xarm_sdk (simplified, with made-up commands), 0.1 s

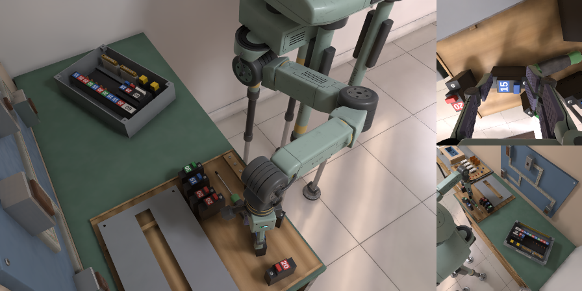R 527 422 86, 0 0 -100, -40 -92 0, 54. Base. Camera 792 680 923, -32 -51 -80, -84 54 -1
arm.set_servo_cartesian([527.2, 421.8, 86.2, -179.8, 0.0, -23.7])
arm.set_gripper_position(384)
base.move(0.0, 0.0, 0.0)

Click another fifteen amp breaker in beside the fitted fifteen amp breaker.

arm.set_gripper_position(214)
